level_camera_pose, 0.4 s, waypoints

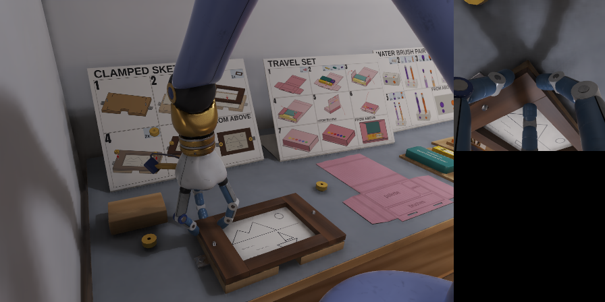R -38 363 448, 6 100 -3, 65 -2 76, 33, tips 0 -28 145, 14 9 145, -25 15 146. Base. Camera 396, 0 43 90, 100 -1 0
R490591362506600497565498576033t500500500i500500500m500500500 B500500500

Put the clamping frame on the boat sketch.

R490591362506600497565498576040t500496500i503502500m496502500
